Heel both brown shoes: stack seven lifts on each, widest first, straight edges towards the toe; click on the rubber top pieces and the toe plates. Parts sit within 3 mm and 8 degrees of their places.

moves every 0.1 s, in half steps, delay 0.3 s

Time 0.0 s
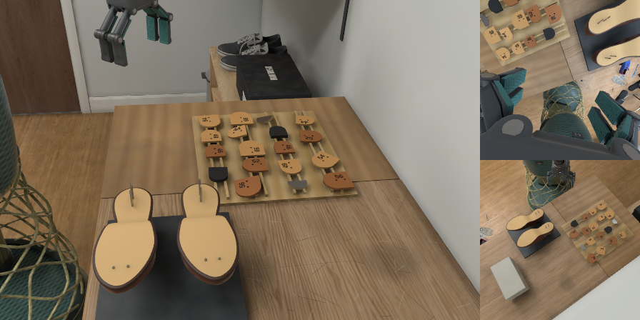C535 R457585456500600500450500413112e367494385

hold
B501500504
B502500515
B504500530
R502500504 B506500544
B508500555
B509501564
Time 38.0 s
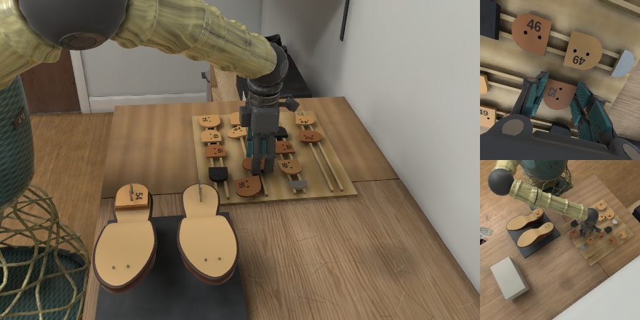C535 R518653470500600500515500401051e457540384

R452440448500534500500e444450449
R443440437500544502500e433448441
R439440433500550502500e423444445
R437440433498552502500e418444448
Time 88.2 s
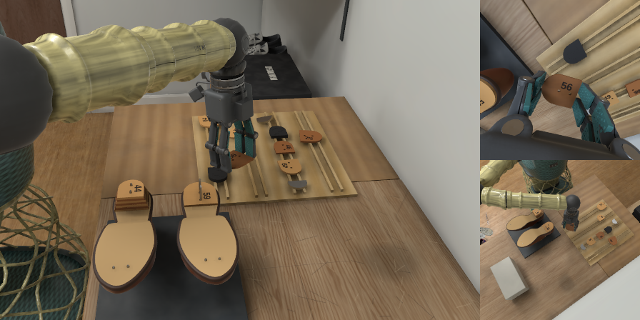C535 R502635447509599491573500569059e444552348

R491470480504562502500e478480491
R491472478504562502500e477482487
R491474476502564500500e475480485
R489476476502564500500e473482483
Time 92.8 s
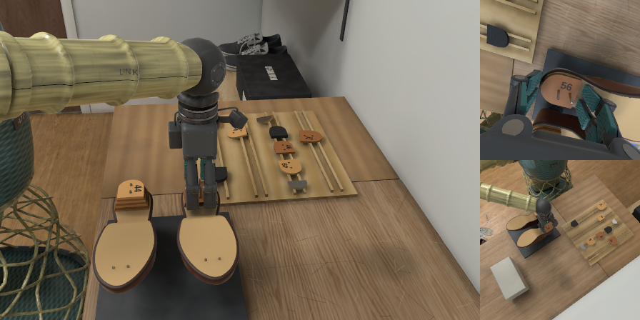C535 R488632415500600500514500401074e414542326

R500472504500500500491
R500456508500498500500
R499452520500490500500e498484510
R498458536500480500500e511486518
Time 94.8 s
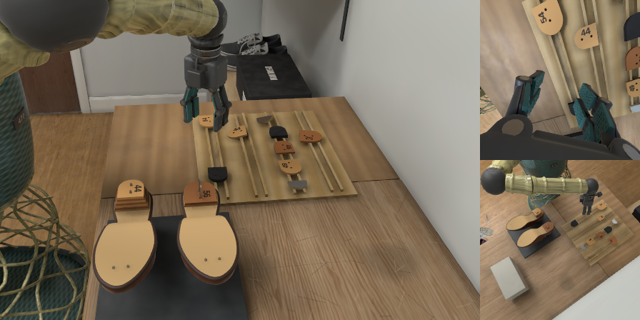C535 R486637488499600499591500458064e453538377

R497526574502462500500e529530565
R499522564502460500500e525530555
R500518552502462498500e520528543
R498514542500464498500e518526533
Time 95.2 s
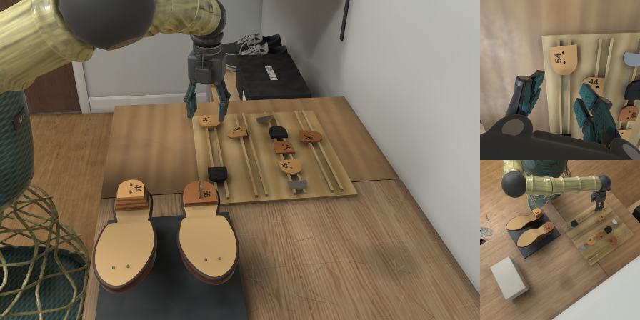C535 R486644508500600499599500486064e463545396

R499510530500470500500e513520523
R499508518502480500500
R500502508502488500500
R500500502
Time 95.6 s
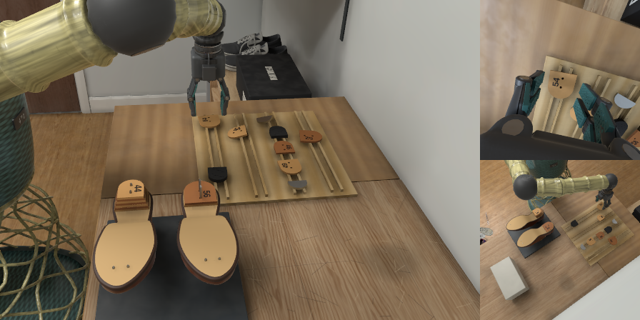C535 R486647519500600499599500515064e468551406

hold
hold
hold
hold
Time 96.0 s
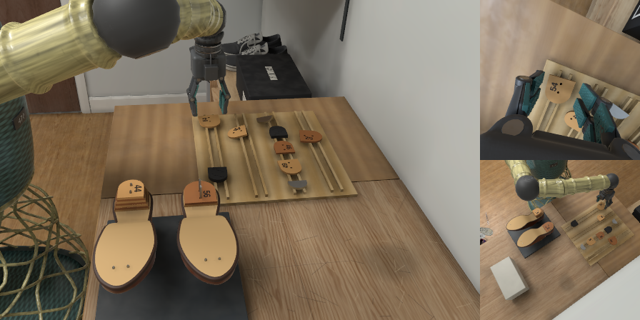C535 R486648520500600500597500523064e469552408

R500508500
R500516500
R502522500
R500524500
R500520500
R500512500
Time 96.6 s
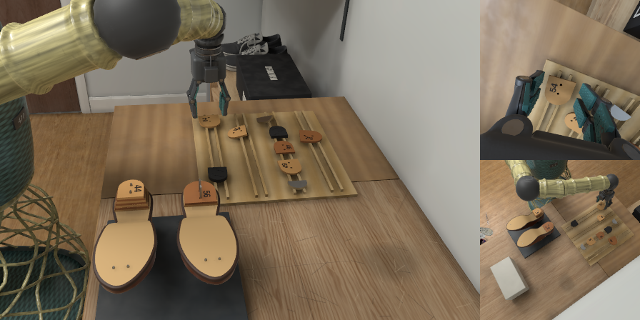C535 R486650520500600500597500522064e469553408

Re504510500
hold
R500500500
hold
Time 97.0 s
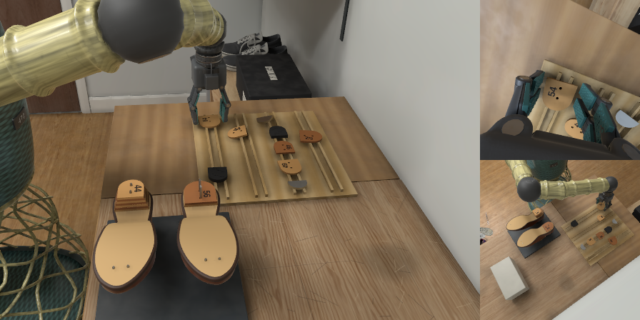C535 R486654520500600500597500522064e470555409

R500500500500500500478
R500500500
hold
hold
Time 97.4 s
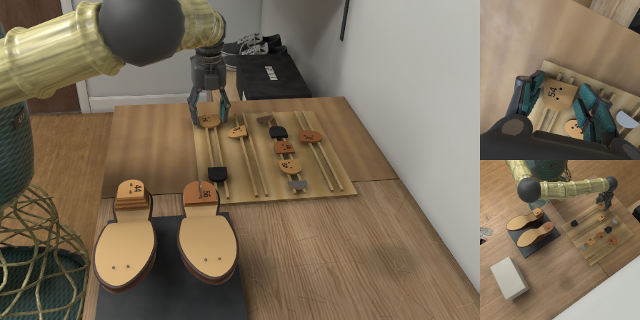C535 R486654520500600500597500522064e470556409

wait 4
R500492500
R500482500
R500468492500504500500
R499460480500510500500
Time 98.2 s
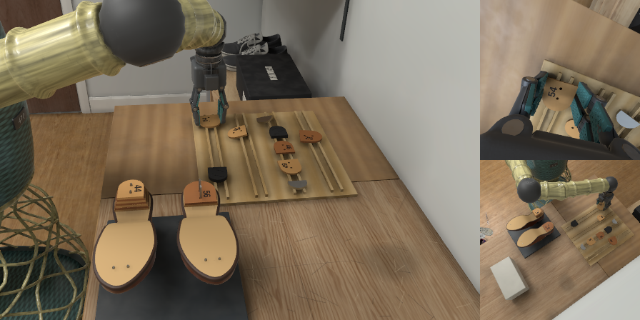C535 R486654520500600500597500522053e470556409

R500460460500524500500e482472461
R501466442500540500500e478470447
R503470432500554500500e471464441
R503474430498562500500e467460443
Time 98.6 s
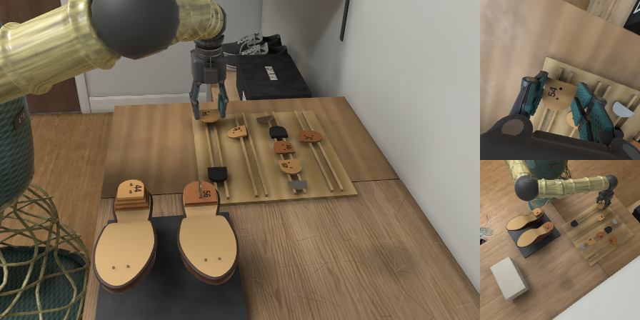C535 R486648518500600500598500519053e468551406

R503476428498564502500e465462446
R503474428498564502500e463462444
R503474428498566500500e461462446
R503476430498566500500e458462448
